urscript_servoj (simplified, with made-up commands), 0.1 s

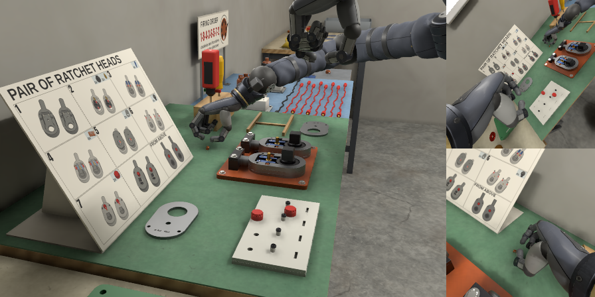R joints 64 60 -77 93 44 -33 64, 655 -294 18, 26 29 -92, 96 -13 23, 4, tips 17 33 106, 18 61 108, 6 44 74, -10 40 66, -21 39 60. L joints 85 44 -45 107 86 -96 19, 502 160 303, -1 0 -100, -76 65 0, 5, tips 18 -33 106, 18 -62 108, 7 -44 74, -10 -40 66, -22 -39 59. Torso joints 681. Base. Camera 681 778 422, -6 -93 -37, -100 6 0
right: servoj([1.1127, 1.0429, -1.3503, 1.6210, 0.7678, -0.5836, 1.1249])
right: rq_move(244)
right: set_thumb([0.017, 0.033, 0.106])
right: set_index([0.018, 0.061, 0.108])
right: set_middle([0.006, 0.044, 0.074])
right: set_ring([-0.010, 0.040, 0.066])
right: set_little([-0.021, 0.039, 0.060])
left: servoj([1.4860, 0.7679, -0.7917, 1.8667, 1.4971, -1.6740, 0.3253])
left: rq_move(243)
left: set_thumb([0.018, -0.033, 0.106])
left: set_index([0.018, -0.062, 0.108])
left: set_middle([0.007, -0.044, 0.074])
left: set_ring([-0.010, -0.040, 0.066])
left: set_little([-0.022, -0.039, 0.059])
set_torso([0.681])
set_base([0.000, 0.000, 0.0000])

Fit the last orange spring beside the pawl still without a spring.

right: servoj([1.1171, 1.0407, -1.3562, 1.6143, 0.7865, -0.5785, 1.1065])
right: rq_move(245)
right: set_thumb([0.017, 0.034, 0.106])
left: rq_move(242)
left: set_thumb([0.018, -0.032, 0.107])
set_base([0.000, 0.000, -0.0001])
